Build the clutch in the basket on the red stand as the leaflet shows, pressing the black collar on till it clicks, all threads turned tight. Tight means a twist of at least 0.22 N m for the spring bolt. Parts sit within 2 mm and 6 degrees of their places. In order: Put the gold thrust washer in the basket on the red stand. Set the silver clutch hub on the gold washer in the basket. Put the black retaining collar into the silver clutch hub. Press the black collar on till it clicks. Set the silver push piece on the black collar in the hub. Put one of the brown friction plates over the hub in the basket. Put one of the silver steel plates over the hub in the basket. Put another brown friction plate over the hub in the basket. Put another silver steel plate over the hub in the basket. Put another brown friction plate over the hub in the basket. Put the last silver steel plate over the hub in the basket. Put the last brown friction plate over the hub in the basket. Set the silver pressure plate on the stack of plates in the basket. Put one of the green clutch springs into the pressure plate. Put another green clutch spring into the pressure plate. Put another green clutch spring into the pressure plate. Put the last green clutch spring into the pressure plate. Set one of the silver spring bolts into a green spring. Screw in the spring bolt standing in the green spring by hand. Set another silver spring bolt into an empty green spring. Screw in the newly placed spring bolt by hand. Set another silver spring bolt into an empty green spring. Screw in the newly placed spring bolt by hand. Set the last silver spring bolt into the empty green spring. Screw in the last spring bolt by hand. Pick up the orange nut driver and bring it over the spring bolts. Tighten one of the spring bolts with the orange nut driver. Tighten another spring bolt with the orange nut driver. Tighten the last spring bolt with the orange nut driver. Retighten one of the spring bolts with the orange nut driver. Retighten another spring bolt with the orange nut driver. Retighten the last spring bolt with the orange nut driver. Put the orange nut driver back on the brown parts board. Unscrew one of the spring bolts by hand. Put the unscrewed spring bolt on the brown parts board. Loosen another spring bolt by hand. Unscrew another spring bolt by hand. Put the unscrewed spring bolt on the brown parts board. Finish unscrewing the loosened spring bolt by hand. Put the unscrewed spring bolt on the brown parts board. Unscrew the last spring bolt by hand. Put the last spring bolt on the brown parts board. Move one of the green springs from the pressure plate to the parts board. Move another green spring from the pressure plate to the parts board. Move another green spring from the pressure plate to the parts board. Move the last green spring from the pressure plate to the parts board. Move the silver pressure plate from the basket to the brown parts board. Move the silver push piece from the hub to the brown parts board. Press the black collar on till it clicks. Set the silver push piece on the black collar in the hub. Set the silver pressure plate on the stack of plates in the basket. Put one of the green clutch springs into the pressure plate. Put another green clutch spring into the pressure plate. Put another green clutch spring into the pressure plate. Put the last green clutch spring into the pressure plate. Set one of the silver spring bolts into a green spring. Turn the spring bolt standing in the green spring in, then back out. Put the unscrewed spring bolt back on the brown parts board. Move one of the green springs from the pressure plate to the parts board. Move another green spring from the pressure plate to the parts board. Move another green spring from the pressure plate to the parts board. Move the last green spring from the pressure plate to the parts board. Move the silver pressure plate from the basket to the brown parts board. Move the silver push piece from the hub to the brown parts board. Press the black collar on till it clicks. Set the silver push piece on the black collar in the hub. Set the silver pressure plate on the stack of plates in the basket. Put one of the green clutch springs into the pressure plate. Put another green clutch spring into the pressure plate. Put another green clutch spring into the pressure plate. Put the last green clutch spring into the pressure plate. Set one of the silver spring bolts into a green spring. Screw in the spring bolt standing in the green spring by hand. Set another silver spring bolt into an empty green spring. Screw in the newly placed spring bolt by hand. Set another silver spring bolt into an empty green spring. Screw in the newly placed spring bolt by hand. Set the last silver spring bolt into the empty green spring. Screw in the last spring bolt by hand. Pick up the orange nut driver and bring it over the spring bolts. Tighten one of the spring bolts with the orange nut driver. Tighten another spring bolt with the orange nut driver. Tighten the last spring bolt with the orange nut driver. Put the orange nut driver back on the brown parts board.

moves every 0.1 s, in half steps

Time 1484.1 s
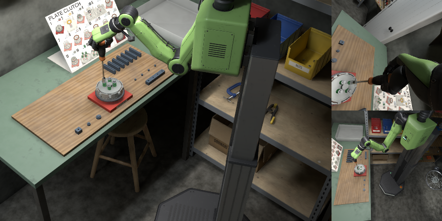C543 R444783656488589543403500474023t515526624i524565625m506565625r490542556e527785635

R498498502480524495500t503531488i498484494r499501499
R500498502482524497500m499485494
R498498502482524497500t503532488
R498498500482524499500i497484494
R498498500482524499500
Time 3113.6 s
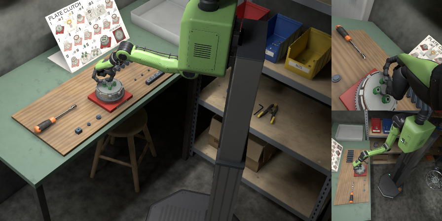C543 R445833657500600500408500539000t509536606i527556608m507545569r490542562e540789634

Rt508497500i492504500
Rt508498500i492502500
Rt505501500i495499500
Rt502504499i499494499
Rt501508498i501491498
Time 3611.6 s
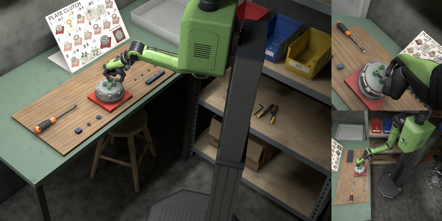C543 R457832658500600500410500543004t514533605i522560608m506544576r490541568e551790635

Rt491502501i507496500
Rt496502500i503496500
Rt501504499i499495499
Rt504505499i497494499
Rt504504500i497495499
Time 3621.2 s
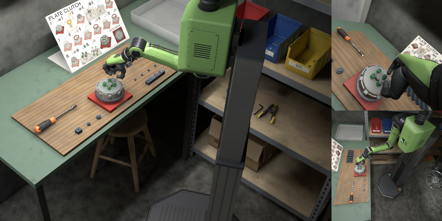C543 R457826657496600502409496542012t517528608i517567611m506543574r490540566e553790636

Rt502476518i497527517
Rt501466514i499535511
Rt499469505i500523503
Rt496482499i501512498
hold
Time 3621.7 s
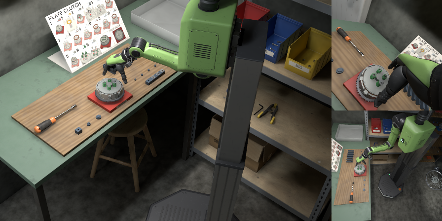C543 R457826657496600502409496542069t516489623i515602625m506543574r490540566e553790636

hold
R500496500500502498500t499502501i500498501
R500494500498502496500t500511501i500489501
R500492502498504494500t500511501i500488501
R500494500498504494500t500513501i500489500
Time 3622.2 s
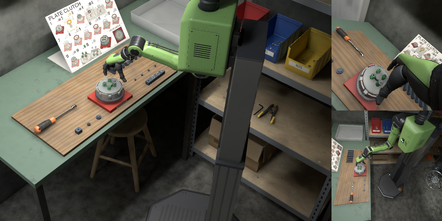C543 R457825658499600500410499544055t515497624i515592626m506543574r490540566e552790636

R500496500i500490499
R500498500i500489500
Rt500502498i500488500
Rt500507499i500488500
Rt500509500i500488500
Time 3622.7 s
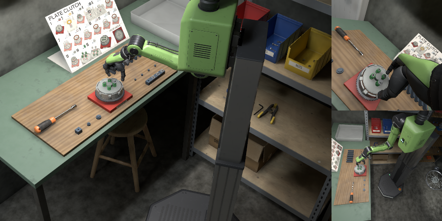C543 R457824658500600500410500544035t515508624i515574625m506543574r490540566e551790636

Rt500511500i500495500
Rt500511500i500495500
Rt500510500
Rt500510500i500497500
Rt500504499i500493499m500500499r500500499
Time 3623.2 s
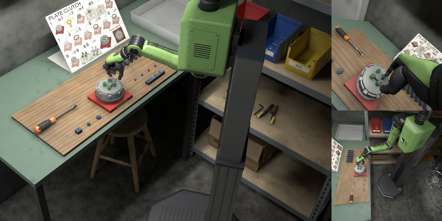C543 R457824658500600500410500544017t515524625i515568625m506543574r490540566e551790636

Rt500502500i500499500m499500500r501500500
Rt500505499i500495499
Rt501513497i502490497m500500497r500500498
Rt500501500i500502500m501500500r499500500
Rm500500501
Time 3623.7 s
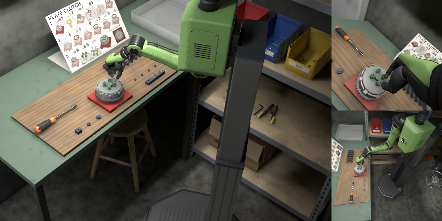C543 R457824658500600500410500544007t516531623i516562624m507543573r490540565e551790636

hold
Ri499503501
hold
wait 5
R500510498
R500522496500498500500
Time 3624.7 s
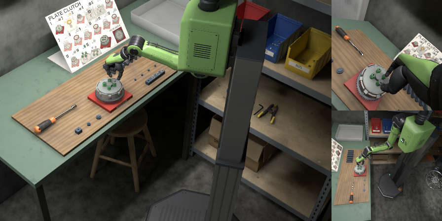C543 R457826657500600500410500544014t515526624i515567626m506543574r490540566e551790636

R500526496
R498522496500498500500
R498516498500498500500
R500512500
hold
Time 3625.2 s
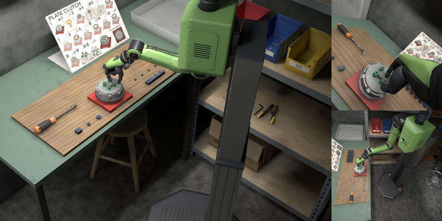C543 R457830657500600500410500543014t515526624i515567626m506543574r490540566e551790635

hold
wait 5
Rt500505500i500494500
hold
Rt500505500i501493500
Rt500504500i501493500
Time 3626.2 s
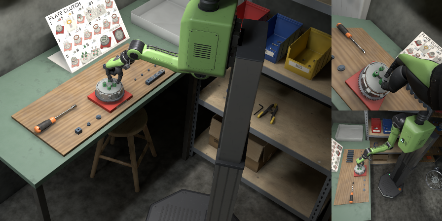C543 R457830657500600500410500543006t515531624i516562626m506543574r490540566e551790635

Rt500504500i500498499
Rt500503499i500495498m500500499
Rt500504499i500494498m500500497r500500498
Ri501494498r500500497
Rm500500497
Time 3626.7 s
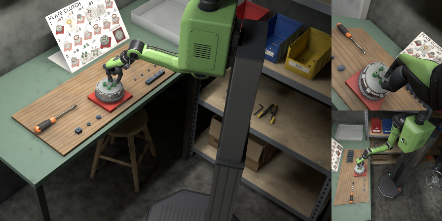C543 R457830657500600500410500543005t515532625i516560626m506544572r490540563e551790635

Rm500500497r500501497
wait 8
Rt500502499i500498499
Rt501500500i500499500
Rt500498500i500501500
Rt500497500i500502500
Ri500502500
hold
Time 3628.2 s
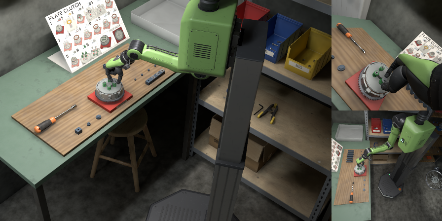C543 R457830657500600500410500543010t515529624i516563626m506544569r490541561e551790635

hold
R500502500
hold
R500502500m500500502r500500501
Rr500499503
Rt500501500i499501500m500500502r500499504
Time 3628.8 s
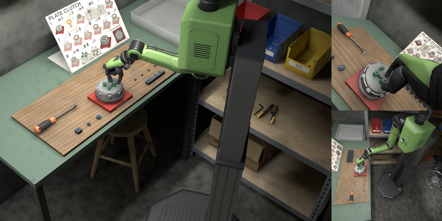C543 R457831657500600500410500543010t515528624i516564626m506544571r490541562e551790635

Rm500500502
Rm500500502
Rm500500502r500500501
Rm500500502
hold
Rt500505500i501494500
hold
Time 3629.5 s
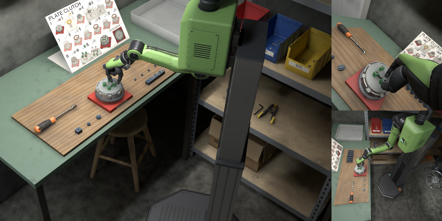C543 R457831657500600500410500543007t515531625i515562626m506543574r490540566e551790635

Rt500505500i501493500
Rt500503499i500495498
Rt501504499i501494498m500500497r500500498
Rt501504498r500500497
Rm500500497
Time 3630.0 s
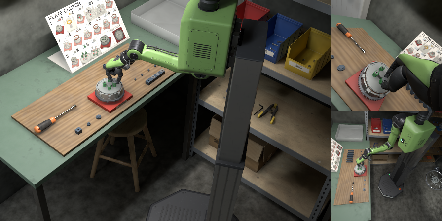C543 R457831657500600500410500543006t515531624i516561626m506544572r490540563e551790635

Rm500500497r500501497
R500500498
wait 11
Rt500501499i500499499m500500501r500500501
Rt500496500i500504500m500500503r500500502
Rt499495500i502504500r500500503
Rt494497500i506503500m500500503r500500503
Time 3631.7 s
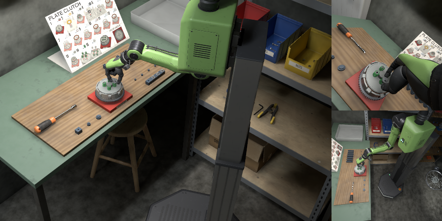C543 R457831657500600500410500543011t514528624i517564626m506544572r490541564e551790635

Rt489502500i510498500m500500502
Rt487506500i511495500m500501502r500500502
Rt492507500i508493500m500501502
Rt498507500i502494500r500500502
Rt503507500i497493499
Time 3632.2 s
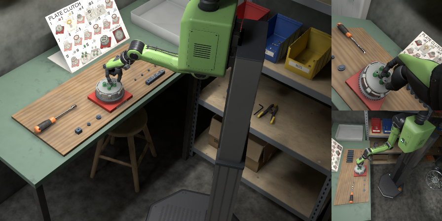C543 R457831657500600500410500543001t502535624i529557626m506545575r490541566e551790635

Rt505507500i495493499m500500501
Rt505504500i496496499
Rm500500501
Rt505502500r500500501
Ri498497499
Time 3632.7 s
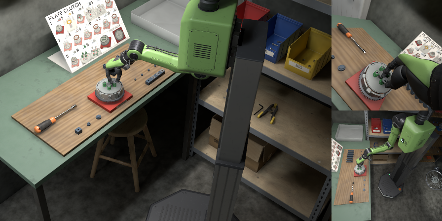C543 R457831657500600500410500543000t504537624i525557626m506544576r490541567e551790635

hold
Rt505502499m500500501
Rt505502499i497497498
Rt505502499
hold
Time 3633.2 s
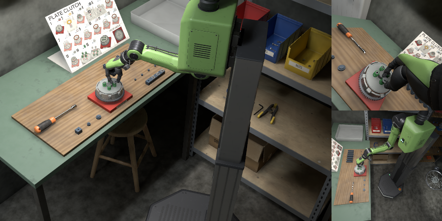C543 R457831657500600500410500543002t506535624i523559626m506544577r490541568e551790635

Rt500499500i500501500
Rt498496500i502503500
Rt498496500i503503500
Rt497498500i503502500
Rt497501500i504499500
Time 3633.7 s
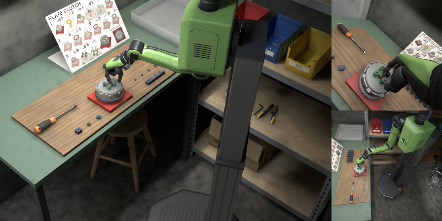C543 R457831657500600500410500543007t504531624i526562626m506544577r490541568e551790635

Rt496503500i504497500
hold
Rt499504500i500496500
Rt503505500i497495499
Rt506506500i496493499
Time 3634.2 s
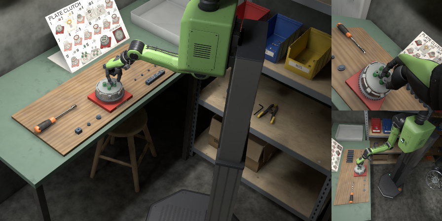C543 R457831657500600500410500543000t502537624i528556626m506544577r490541568e551790635

Rt506504500i496495499
hold
Rt504502500i498497499
hold
hold
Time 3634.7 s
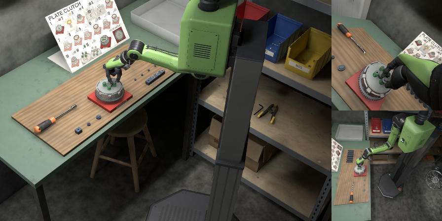C543 R457831657500600500410500543000t504537624i526556626m506544577r490541568e551790635

hold
Ri498497499
Rt504502500
hold
Rt503504499i498495498
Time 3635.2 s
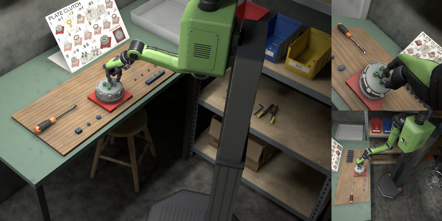C543 R457831657500600500410500543000t505536624i526557626m506544577r490541568e551790635

Rt501501500i500498499
Rt498498500i503501500
Rt497496500i504503500
Rt500495500i501504500
Rt504494500i495506500
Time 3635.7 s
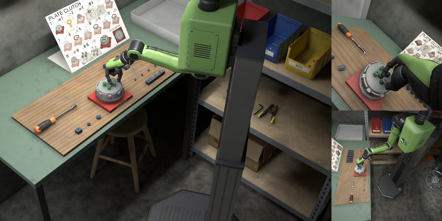C543 R457831657500600500410500543005t503532624i528560626m506544577r490541568e551790635

Rt509494500i490506500
Rt511495500i489505500
Rt499501500i501500500
Rt502500500i497501499m500499498r500499499
Rt503500500i497501499m500499497r500499498
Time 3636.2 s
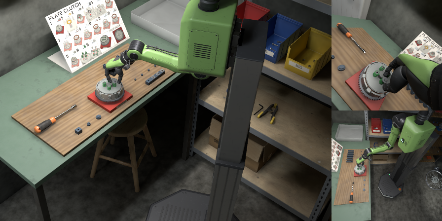C543 R457831657500600500410500543011t510529624i519565626m506544576r490541567e551790635

Rt506504500i495499499
Rt503506500i498497500
Rt501505500
Rt501500500i500496500
Rt500499500i500495500
Rt501503499i500498499
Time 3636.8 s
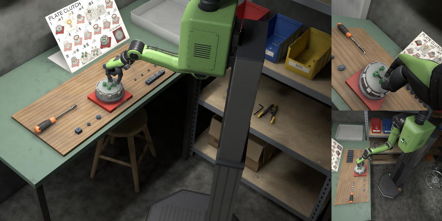C543 R457831657500600500410500543007t515531625i516562626m506543574r490540566e551790635

Rt500506499i500496499m500500498r500500498
Rm500500497r500500497
Rt500506499m500500497
Rm500500497r500500497
Rm500500497r500501498
hold
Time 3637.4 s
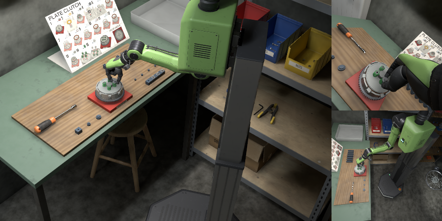C543 R457831657500600500410500543005t514532625i515562626m507544569r490541561e551790635

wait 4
Rt500503499m500500501r500500501
Rt500497500i500503500m500500502r500500502
Rt500495500i500505500m500500503r500500503
Rm500500503r500500503
Rt501498500i499503500m500500503
Rr500500502
Rm500501502
Rt501503500i500497500r500500502
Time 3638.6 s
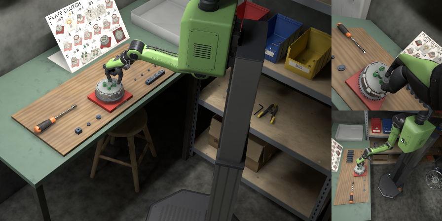C543 R457831657500600500410500543013t515528625i515567626m507544574r490541566e551790635

Rt501506499i501494499
Rt500509499i501491499m500500501
Rt499507499i501492499
Rt498506499
Rt498506499i502494499r500500501
Rt497506499i503494499m499500501
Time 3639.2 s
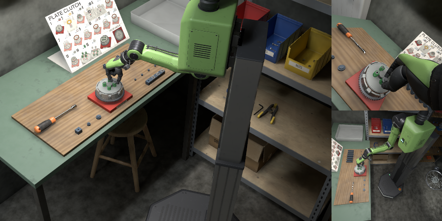C543 R457831657500600500410500543006t514532625i516561626m507544575r490541567e551790635

Rt496507499i505494499
Rt495508499i505493498m500500501
Rt495509499i504492498
Rt496509499i503492498
Rt498509499i502492499
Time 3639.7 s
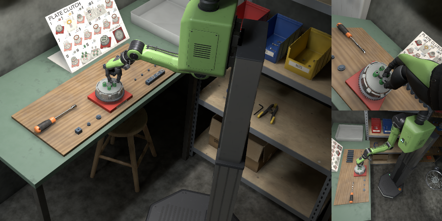C543 R457831657500600500410500543001t506535625i523559626m506544576r490541568e551790635

Rt497503500i503498500
Rt496500500i504500500
Rt496498499i504502499
Rt499496500i501504500
Rt505493500i495507500
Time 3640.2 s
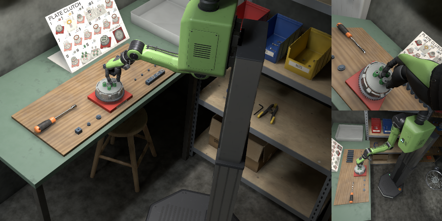C543 R457831657500600500410500543001t500536625i529559626m506544577r490541568e551790635

Rt511492500i489507500
Rt513494500i487505500
Rt510498500i492501500
Rt505503499i497496499
Rt502508499i500492499
